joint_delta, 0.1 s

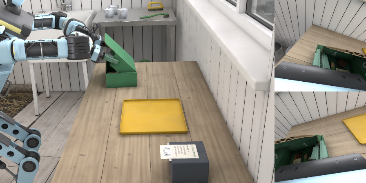R joints 125 19 -103 113 27 -97 110, 588 -63 138, 88 -16 -45, -20 -98 -4, 3. L joints 115 44 -92 119 19 -70 85, 623 150 141, 89 -11 -44, -11 -99 3, 3. Torso joints 328. Base. Camera 350 -1670 669, 19 90 -40, 97 -22 -3

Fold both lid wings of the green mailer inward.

R469480448507403467547501 L434508480513347509560501 T503 B500500500
